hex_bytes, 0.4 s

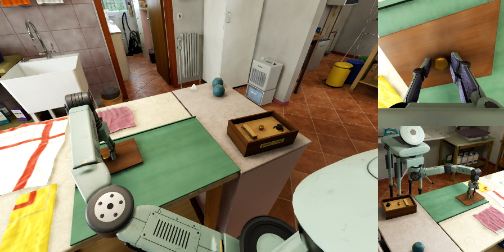R -358 518 476, 0 100 0, 98 0 22, 44. Base. Camera 567, -2 62 78, 100 3 0

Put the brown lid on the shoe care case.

7F880183B800800800D26800800800
